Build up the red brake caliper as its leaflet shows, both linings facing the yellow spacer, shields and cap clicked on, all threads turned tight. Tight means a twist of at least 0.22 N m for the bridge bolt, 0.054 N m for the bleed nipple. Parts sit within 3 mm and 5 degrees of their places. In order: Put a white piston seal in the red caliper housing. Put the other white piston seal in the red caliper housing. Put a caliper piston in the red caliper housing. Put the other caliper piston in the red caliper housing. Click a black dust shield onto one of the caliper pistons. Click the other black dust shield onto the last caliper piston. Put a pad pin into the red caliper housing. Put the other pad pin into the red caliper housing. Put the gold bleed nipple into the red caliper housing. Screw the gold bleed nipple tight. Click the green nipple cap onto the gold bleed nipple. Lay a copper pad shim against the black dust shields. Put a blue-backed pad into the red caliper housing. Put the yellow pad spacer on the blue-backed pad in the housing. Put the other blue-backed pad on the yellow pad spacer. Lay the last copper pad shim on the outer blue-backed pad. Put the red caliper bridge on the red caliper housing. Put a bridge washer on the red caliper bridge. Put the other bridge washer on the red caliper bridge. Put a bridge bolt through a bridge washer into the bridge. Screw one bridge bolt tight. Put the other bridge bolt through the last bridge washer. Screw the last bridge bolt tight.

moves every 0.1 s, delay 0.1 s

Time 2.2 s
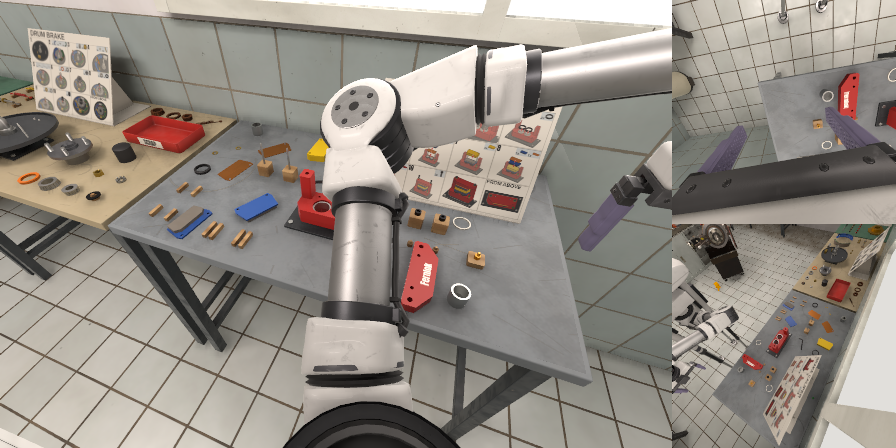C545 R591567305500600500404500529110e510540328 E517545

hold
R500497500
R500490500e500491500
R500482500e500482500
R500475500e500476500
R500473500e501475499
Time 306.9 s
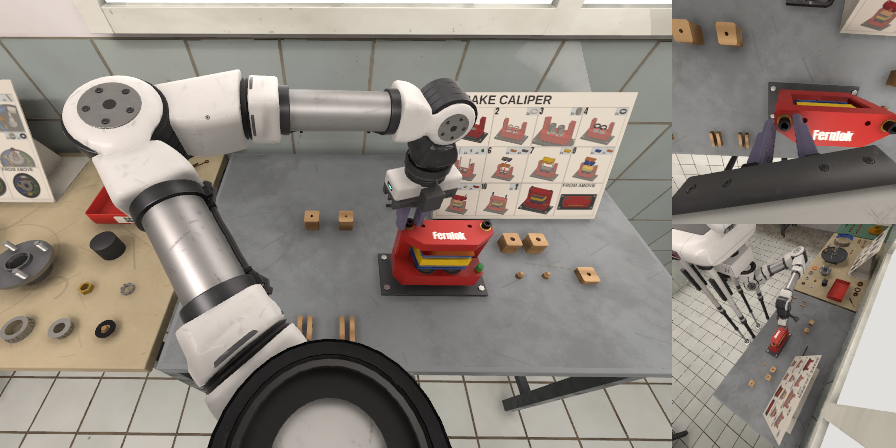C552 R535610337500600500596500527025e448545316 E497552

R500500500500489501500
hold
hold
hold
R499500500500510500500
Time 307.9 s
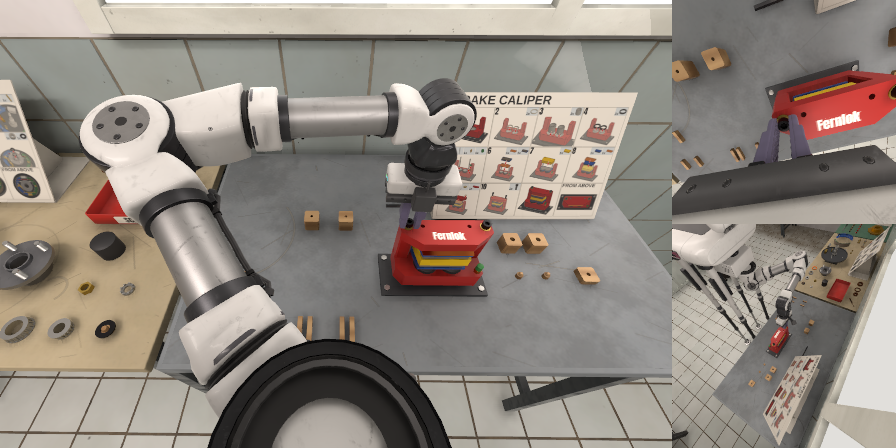C552 R535610337500600500600500494015e447551318 E497552

R499501500500564500500
R499501500500564500500
R500501500500564499500
R500501499500564499500e501520504
R500501499500564500500
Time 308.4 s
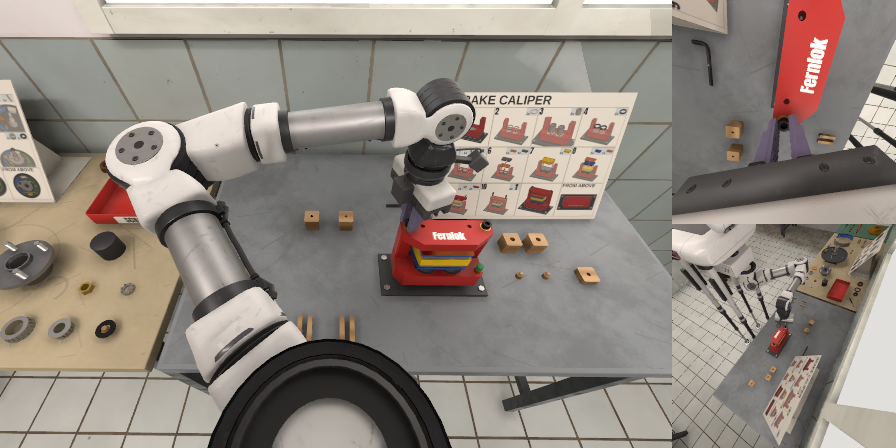C552 R535610337500600500538500407015e447560320 E497552

R500501499500564500500
R500501499499564500500e501501501
R499501499499564500500e501497500
R500501499500564500500
R500501499500564500500e500504501
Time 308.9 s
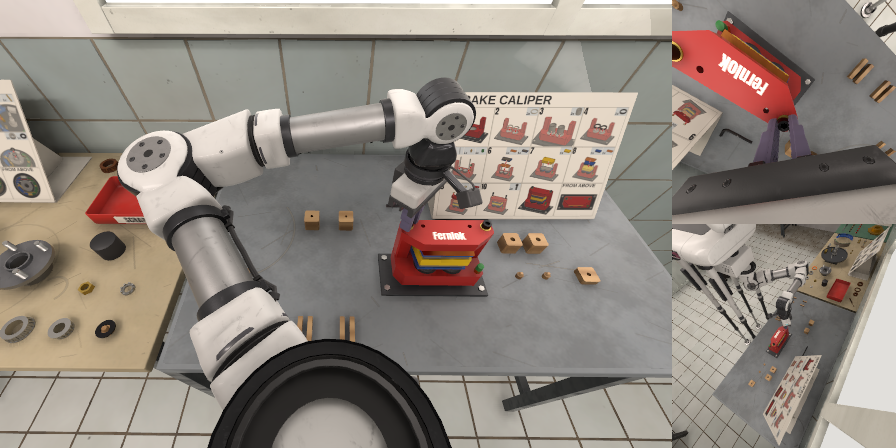C552 R535610337500600499425500434015e447564321 E497552

R500501499499564500500e500496500
R500501499499564500500
R500501499500564500500e499501500
R499501499500564499500e499495498
R499501499500564500500
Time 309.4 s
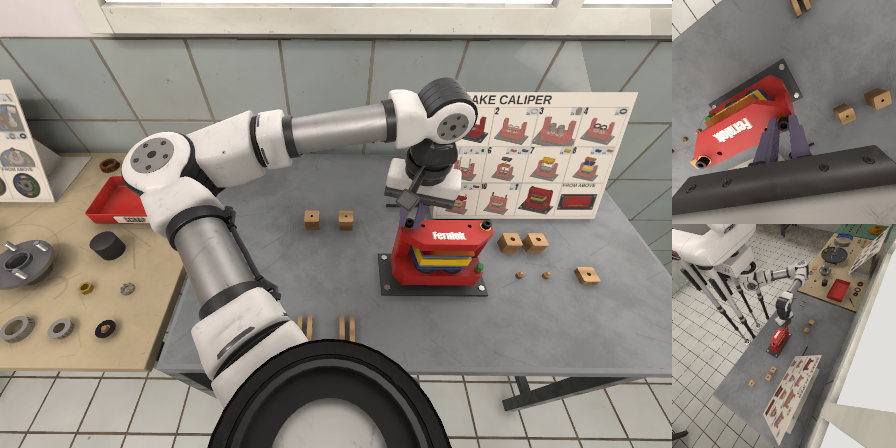C552 R535610337499600500408500539015e448565322 E497552

R499501499500564500500
R499501499499555500500
R499501499499531500500
R499501499500511500500
hold
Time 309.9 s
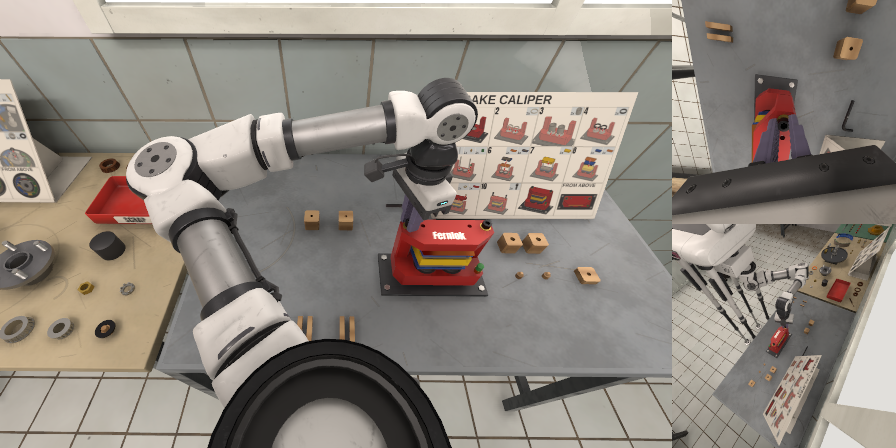C552 R535610337500600500467500594015e448567322 E497552

hold
R500500500
hold
hold
R500500500500500500500
R500500500500500500510
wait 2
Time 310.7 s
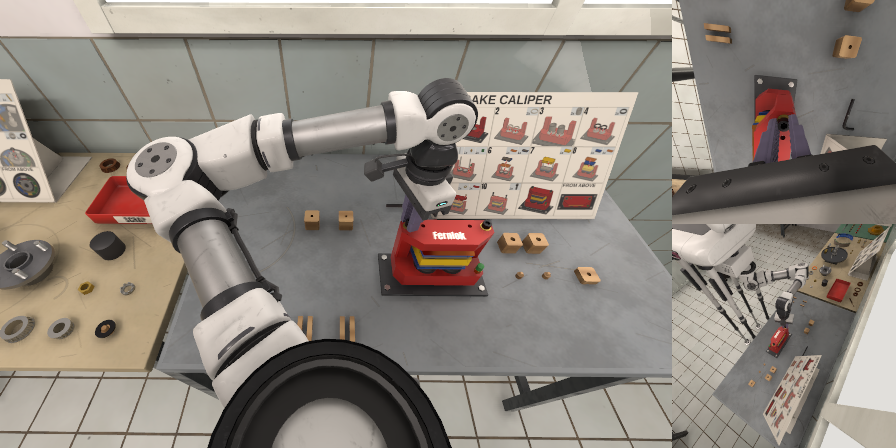C552 R535610337500600500468500595016e448567322 E497552

hold
R500500500500494500500
R499500500500472501500
R499500500499450501500
R499500500500438500500
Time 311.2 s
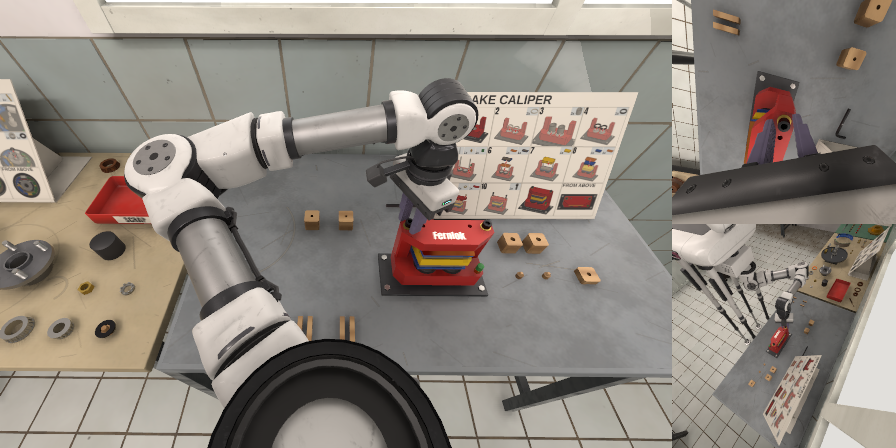C552 R535610337499600500446500584025e448566322 E497552

R500500500500436500500
R500500500500436500500
R500500501500436500500
R500500500500436500500
R500500499499436500500
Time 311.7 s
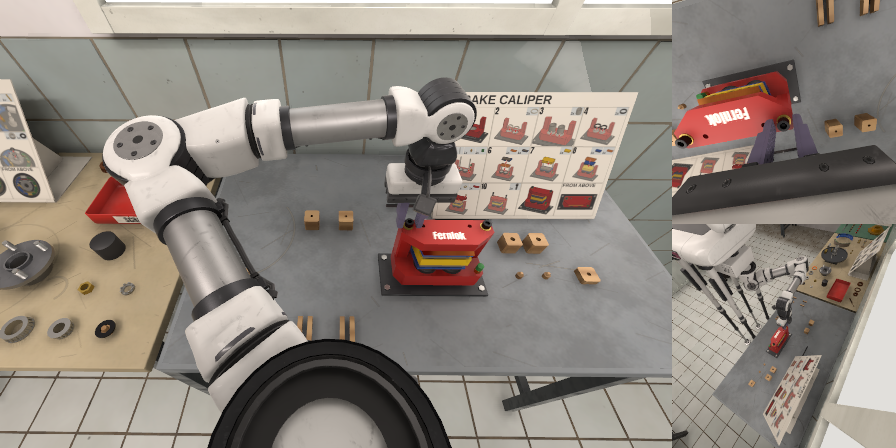C552 R535610337500600499401500488025e447558320 E497552

R500500500500437500500
R500500500500437500500
R500500500500436500500
R500500500500436500500
R500500500500436500500e502482494
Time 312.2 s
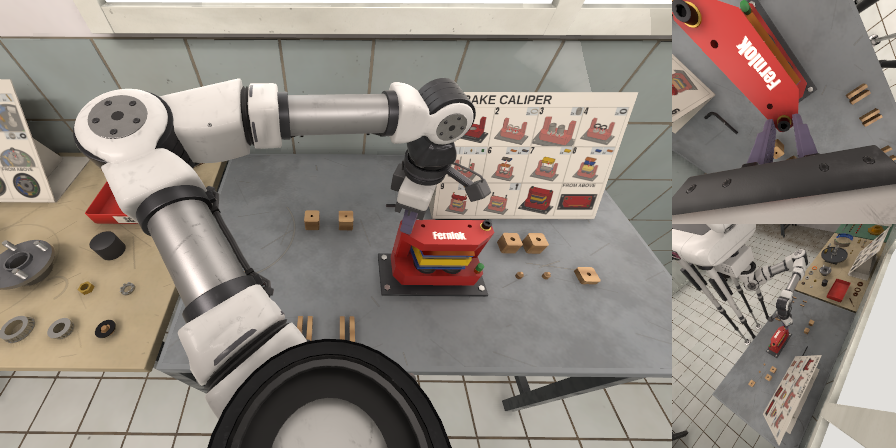C552 R535610337500600500467500405025e447549317 E497552

R500500500500436500500e500495498
R500499500500436500500e499501500
R500500500499436500500e499504501
R500500500500436500500e501497499
R500500500500436500500e500503501
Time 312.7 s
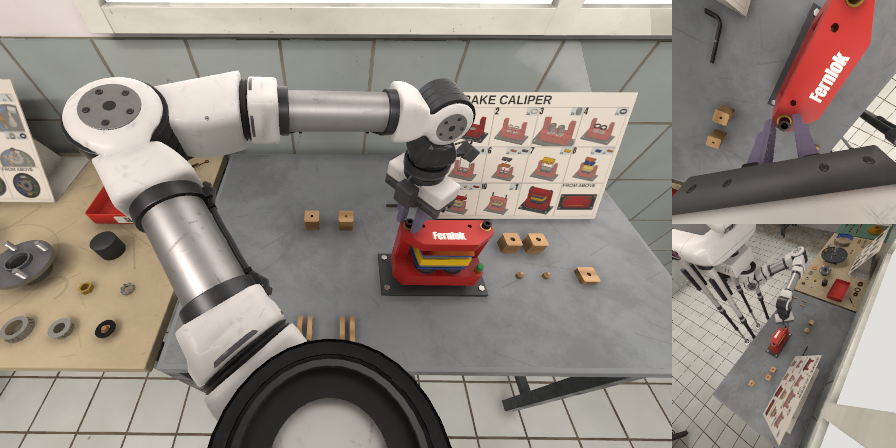C552 R535610337501600500571499430025e448545316 E497552

R500500500500437501500e501498500
R500500500500437500500e501502501
R500500500500436501500e501499501
R501500500500441500475
R500500500500463500500
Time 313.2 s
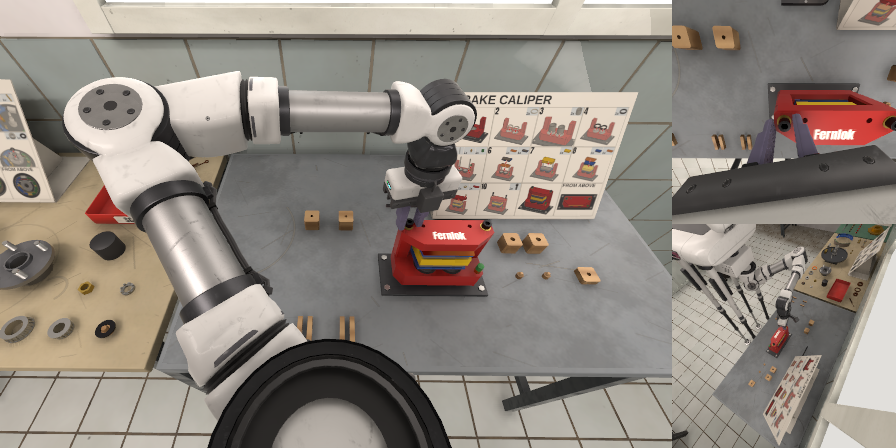C552 R535610337500600500594500533025e448546316 E497552

R500500500500486500500
hold
hold
hold
R500500500500506500500
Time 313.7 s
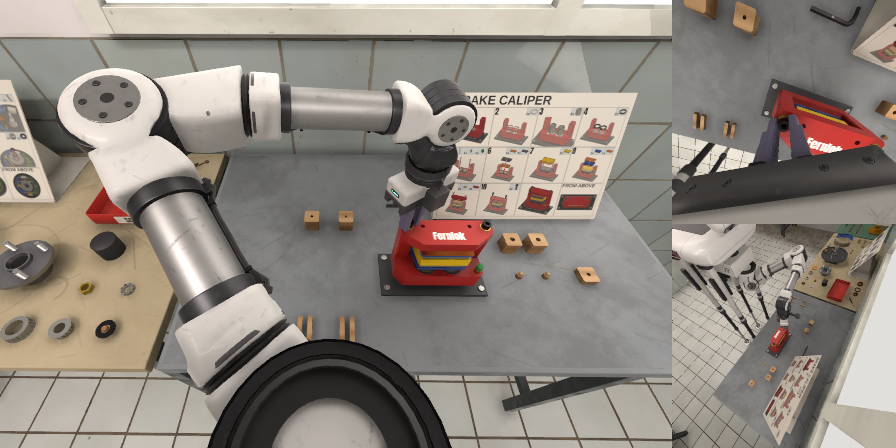C552 R535610337500600500585500552015e448543316 E497552

R500500500500527500500
R500500500500550500500
R500500500500561500500
R500500500500563500500e496524506
R499500500500564500500
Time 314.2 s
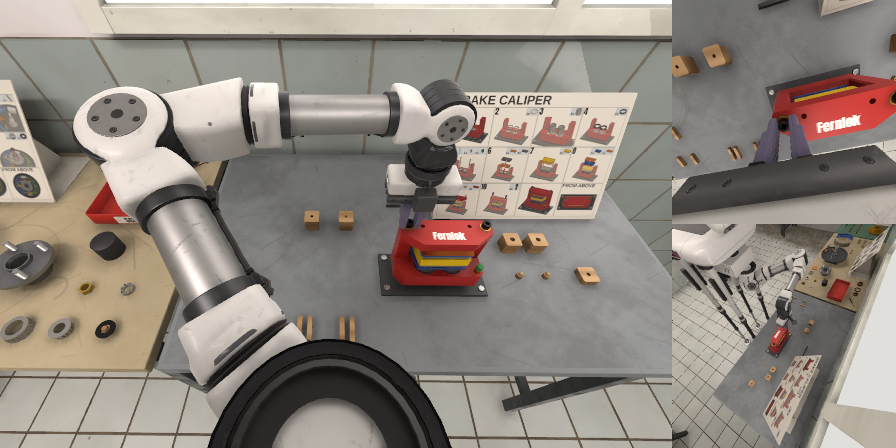C552 R535610337500600500599500487015e447548317 E497552

R499500500500564499500
R499500500500564499500
R499501500500564500500
R499501500500564500500
R499501500500564500500
